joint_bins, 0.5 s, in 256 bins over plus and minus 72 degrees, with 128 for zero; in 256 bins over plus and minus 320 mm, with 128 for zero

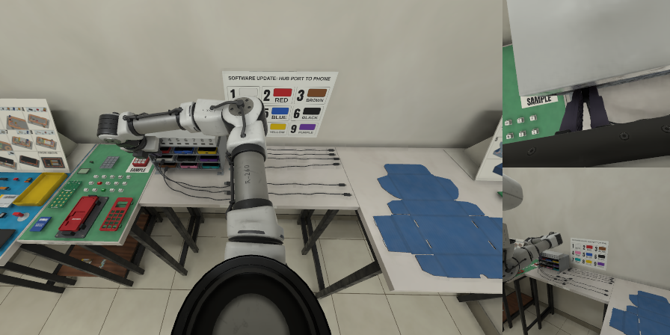R joints 4 102 -100 93 72 -80 93, 756 363 125, 49 -1 -87, -2 -100 0, 11. Torso joints 650. Base. Head 0 49. Camera 248 0 619, 66 0 -75, 0 -100 0

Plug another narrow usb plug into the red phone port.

128 128 128 128 127 128 129 60 128 128 128 128 128 128
